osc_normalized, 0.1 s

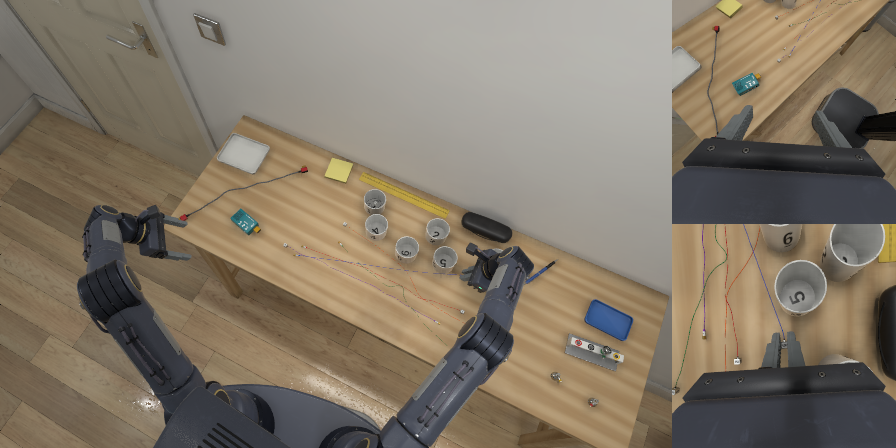R 635 -319 55, 7 41 -91, 99 -17 0, 9. L 451 440 242, 30 -53 -79, -87 -50 0, 88. Camera 60 -153 1502, 39 15 -91, 29 -96 -4

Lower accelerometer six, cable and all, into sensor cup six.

[-0.016, -0.001, 0.135, 0.016, -0.005, -0.019, 0.89, 0.000, 0.000, 0.000, 0.000, 0.000, 0.000, -0.60]
